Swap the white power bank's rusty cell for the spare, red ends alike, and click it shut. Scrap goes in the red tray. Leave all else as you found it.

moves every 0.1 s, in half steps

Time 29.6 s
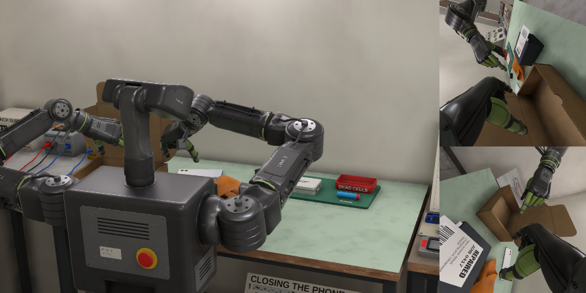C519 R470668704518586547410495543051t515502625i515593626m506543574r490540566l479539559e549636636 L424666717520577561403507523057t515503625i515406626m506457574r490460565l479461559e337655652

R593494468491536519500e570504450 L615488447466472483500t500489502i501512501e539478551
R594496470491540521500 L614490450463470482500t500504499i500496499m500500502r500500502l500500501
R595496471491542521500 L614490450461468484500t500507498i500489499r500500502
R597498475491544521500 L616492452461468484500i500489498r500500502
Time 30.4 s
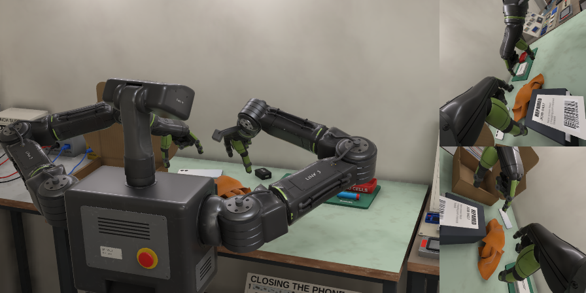C519 R511668692512596525455482588056t515498624i515595626m506544574r490540566l478539559e574640611 L473664696522595522409528468059t515504625i515403625m506456574r490460566l478461559e367643678

R598508499491542521500 L620510495460468482500
R596512510491542521500 L618516514463468482500
R592516522491542521500 L612522536463468482500
R589516535491542521500 L603526552463468482500e597518522
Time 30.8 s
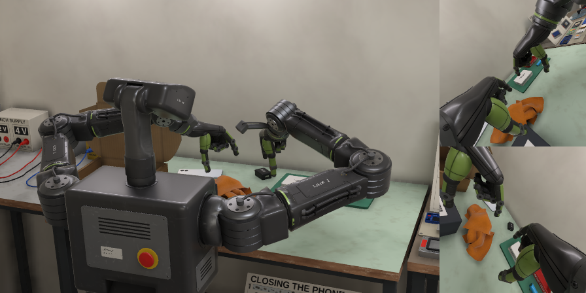C519 R532671694501599516488484598056t515498624i515595626m506544574r490540566l478539559e579645603 L499667698531595500423525441059t515504625i515403625m506456574r490460566l478461559e390643687

R579520549490542520500 L595530567463466482500
R572522559490542520500e489504525 L587534578463466482500
R565524567491540519500e480502541 L582536584464468481500
R558524571493538517500e475504547 L581534585466470483500
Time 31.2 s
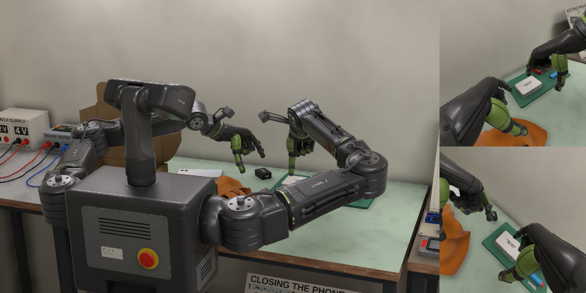C519 R548677706490599510521493598056t515498624i515595626m506544574r490540566l478539559e577646608 L520675713544588482442513420059t515504625i515403625m506456574r490460566l478461559e410649689

R548524567493534515500 L577532583471472487500
R539520558497526512500 L571530575477478489500
R526512543499516508500 L551522554486484490500
R514508527500510503500 L530512535493490493500
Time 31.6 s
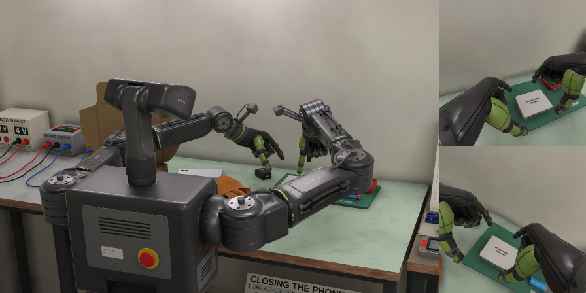C519 R558682719481598508540500592056t515498624i515595626m506544574r490540566l478539559e572648618 L537681727553580474456501410059t515504625i515403625m506456574r490460566l478461559e431656686

R505500514 L512504521
R502498506500502500500 L503500510499498498500
L498500504
hold
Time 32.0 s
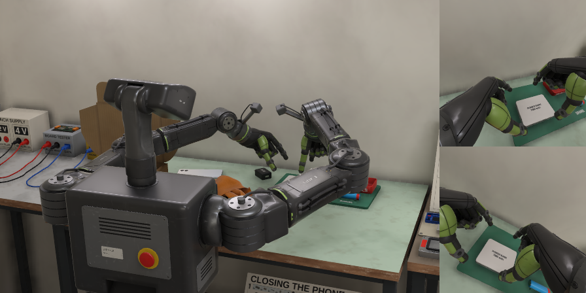C519 R559682721481598508542501591056t515498624i515595626m506544574r490540566l478539559e570648619 L539682730555579474458500409059t515504625i515403625m506456574r490460566l478461559e435656684

L497498500
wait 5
R494498499 L494498499
hold
R494496499 L494498499
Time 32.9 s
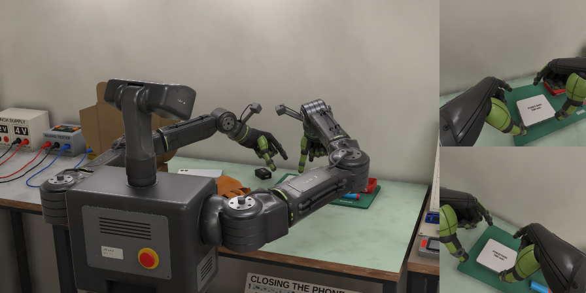C519 R559682721481598509542500591056t515498624i515595626m506544574r490540566l478539559e570648620 L539682731555579474458500409059t515504625i515403625m506456574r490460566l478461559e435656684

hold
R497496500
R496500501 L498500497
R482516506499500496500 L510516490
R467536512498502494500 L521534485
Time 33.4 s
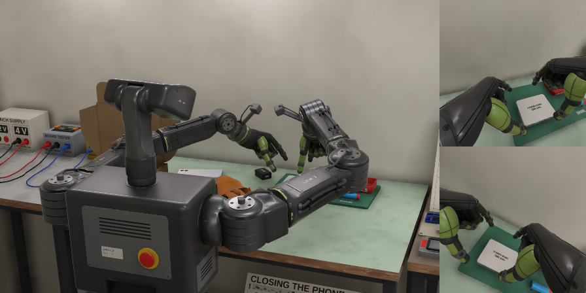C519 R557684721482598508542500591056t515498624i515595626m506544574r490540566l478539559e570649620 L539683730555579474458500409059t515504625i515403625m506456574r490460566l478461559e435657684

R462554515498502494500 L524550483502498499500
R468560513498502494500 L520554486t500496500i500506501
R479548508 L513544488e513516493
R485530503 L507528493t500496500i500505500e508508494
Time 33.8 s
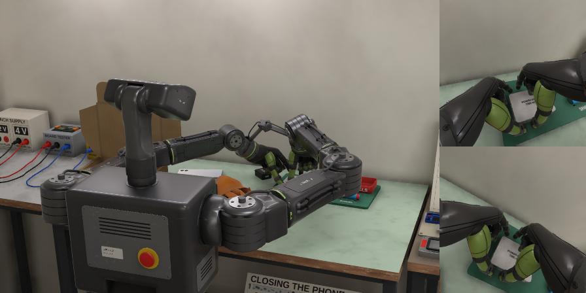C519 R551696724486599507543500590056t515498624i515595626m506544574r490540566l478539559e567653624 L544694727556579475458500409054t515501625i515408626m506456574r490460566l478461559e438662682

R493514500 L499512496t500497500i500503500e506508498
Lt500497500i500503500
Lt500497500i500499500
Lt500497500
Lt500497500
Lt500497500i500504500
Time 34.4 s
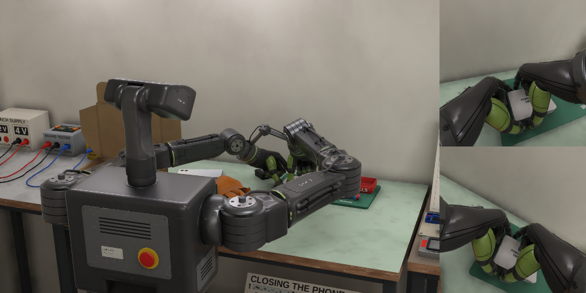C519 R550698725486599507543500590056t515498624i515595626m506544574r490540566l478539559e567654625 L545696727556579475458500409049t515496625i515408626m506456574r490460566l478461559e439663682

L497496500t500486500i500516500m500500497r500499498l501500499
Lt501475498i501527498r500500497l501500497
L497492500t501471497i501529498m500500497r500500497
Rt500505500i500497500 L496488498t502469496i502530497m500500497r500500497l501500497
Ri500491493 L496484498t502469496m500500497r500500497
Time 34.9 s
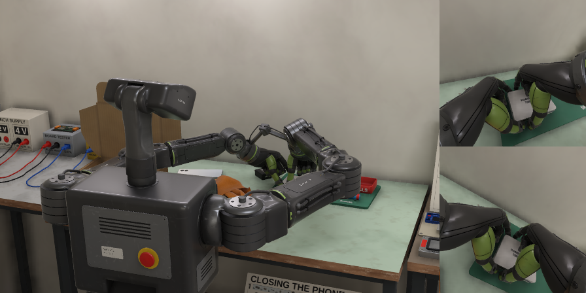C519 R550698725486599507543500590055t515499624i515595626m506544574r490540566l478539559e567654624 L545696727556579475458500409045t515494625i514411626m506456570r490460562l479461556e439663682

Rt500505499 L496484498m500500497r500500497l500499498
Rt500503498 Lm500500497r500500497l500500498
Rt500510501i500492504m500500499r500500499 L497494500
Rt501521501i501482504m500500497r500500497l501500498 Lm500500497r500499497l500499498
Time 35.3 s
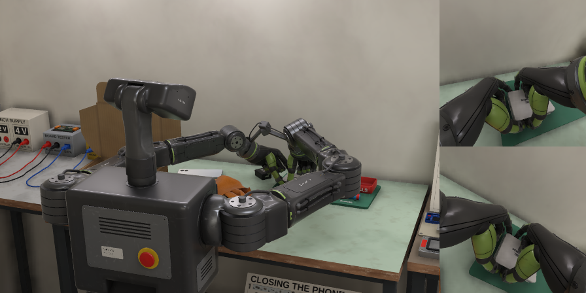C519 R550698725486599507543500590048t515503623i515589621m506544574r490540566l478539559e567654625 L545694727556579475459500409045t515494625i515411626m506456567r490460559l479460553e439662682

Rt501530499i502471500
Rm500500497r500500497l501501497 L498496497m500500497
Rt501529497i502472494m500500497r500500497 Lm500499498r499499499l500499499
Rm500500497r500500497l501500498
Ri503473494m500500497r500500497l500500498
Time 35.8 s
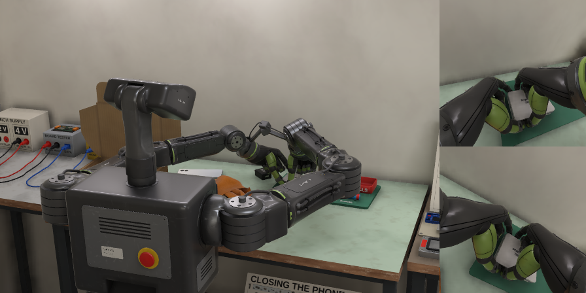C519 R550698725486599507543500590045t515505625i515586623m506544569r490540561l479540556e567654625 L545694727556579475459500409046t514494625i515411626m506456563r490459557l478459551e439662682

Lr500498499
Rt502534496i503470494m500500497r500501497l500500498 Lt503466495i503535495
Rt503543491i504461489m500500497l500501498 Lt504456490i504544490
Rt503545491i504460489m500500497r500501498l500501498 Lt504455490i504545490
R499498498m500501498r500501498l500501498 L496494498t504454489
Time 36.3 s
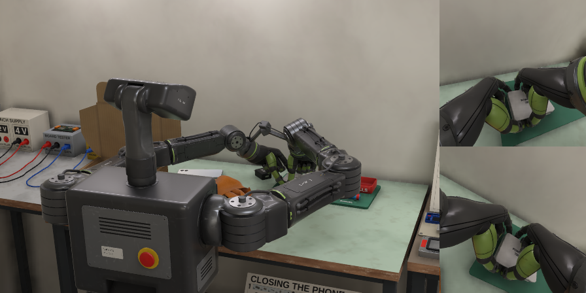C519 R550698725486599507543500590044t515506625i515586623m506544564r490541558l478541552e567654625 L545694727556579475458500409045t515493625i513412625m506455563r490457556l478458551e439662682

R499502498m500501498 L496490498
R499504498 L497488500
R499506498r499501499 L497486500i507546490
R500510497 L497484500
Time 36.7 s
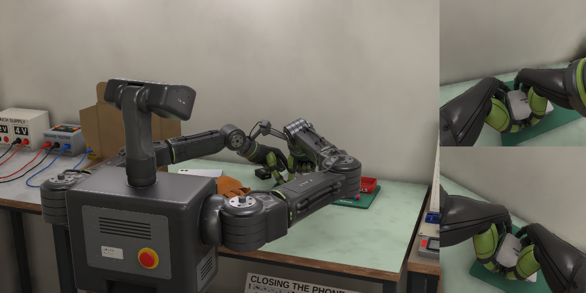C519 R550698725486599508543499590044t514506625i515586623m506545563r490542556l478541551e567654624 L545693727555579474458500409044t514493625i512411625m506455563r490457556l478458551e439661682

R500512497499500498500 L497484500
R499516498 L496482501
R498518497 L496480501
L496480501500500497500t504456490
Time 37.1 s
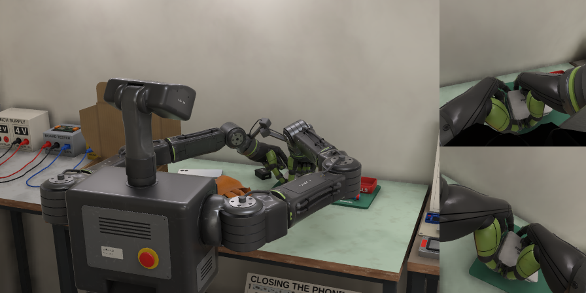C519 R550699725486599508543499590044t515505625i515585623m506545562r490542556l478542551e567655624 L545692727556579474458500409044t514492625i512411625m506455563r490457556l478458551e439661682

hold
hold
hold
R500498497t501526498i502477497 L497494500t502458491i507544491
R499488496t500502500i500498500e498490501 L497496500t501463493i506540494
